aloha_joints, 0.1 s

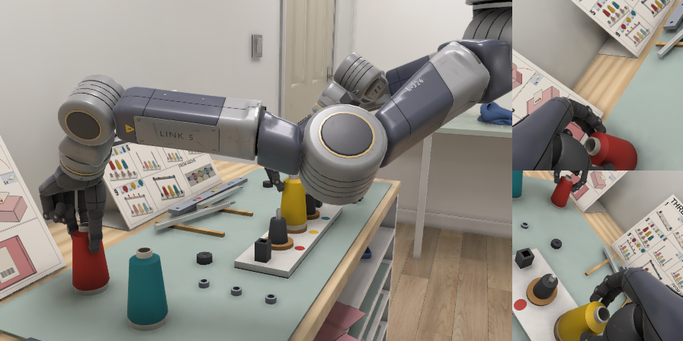R joints 3 70 -83 99 36 -85 69, 425 110 113, 0 1 -100, 92 39 0, 38, tips 16 20 124, 24 73 125, 5 73 125, -10 43 56, -22 42 51. L joints 48 69 -49 40 72 -71 -49, 635 446 90, 0 0 -100, -90 45 0, 38, tips 15 -18 124, 24 -70 125, 7 -71 126, -10 -40 66, -22 -39 60. Torso joints 571. Base. Camera 117 961 372, 40 -88 -25, -91 -42 0
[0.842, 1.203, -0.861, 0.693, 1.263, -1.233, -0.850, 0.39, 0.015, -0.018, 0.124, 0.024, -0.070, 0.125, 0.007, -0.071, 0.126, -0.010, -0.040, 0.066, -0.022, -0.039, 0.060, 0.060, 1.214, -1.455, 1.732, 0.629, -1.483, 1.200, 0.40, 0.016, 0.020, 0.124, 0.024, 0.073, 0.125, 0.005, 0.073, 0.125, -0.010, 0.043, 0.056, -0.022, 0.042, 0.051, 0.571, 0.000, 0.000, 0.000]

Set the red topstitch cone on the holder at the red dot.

[0.842, 1.204, -0.861, 0.694, 1.263, -1.234, -0.848, 0.22, 0.016, -0.035, 0.121, 0.023, -0.064, 0.125, 0.006, -0.065, 0.123, -0.010, -0.040, 0.063, -0.021, -0.040, 0.058, 0.059, 1.214, -1.456, 1.732, 0.630, -1.484, 1.200, 0.48, 0.016, 0.015, 0.124, 0.024, 0.078, 0.125, 0.005, 0.079, 0.125, -0.011, 0.042, 0.056, -0.022, 0.042, 0.051, 0.571, 0.000, 0.000, 0.000]
